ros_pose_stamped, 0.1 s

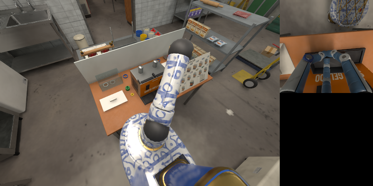R 304 -343 107, -5 7 -100, 56 83 3, 0, tips 0 -5 146, 6 3 146, -8 6 147. Base. Camera 1 116 877, 47 -27 -84, -49 -87 0
pose: {position: {x: 0.3038, y: -0.3426, z: 0.1067}, orientation: {x: -0.295, y: -0.955, z: -0.024, w: 0.035}}
gripper: {position: 0.0000}
thumb: {thumb_x: 0.0000, thumb_y: -0.0052, thumb_z: 0.1464}
index: {index_x: 0.0061, index_y: 0.0031, index_z: 0.1458}
middle: {middle_x: -0.0082, middle_y: 0.0059, middle_z: 0.1466}
base: {forward: 0.0000, left: 0.0000, turn_left: 0.000}

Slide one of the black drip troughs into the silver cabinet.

pose: {position: {x: 0.3012, y: -0.3646, z: 0.1063}, orientation: {x: -0.266, y: -0.963, z: -0.026, w: 0.035}}
gripper: {position: 0.0228}
thumb: {thumb_x: 0.0000, thumb_y: 0.0162, thumb_z: 0.1323}
index: {index_x: -0.0186, index_y: -0.0103, index_z: 0.1254}
middle: {middle_x: 0.0184, middle_y: -0.0109, middle_z: 0.1254}
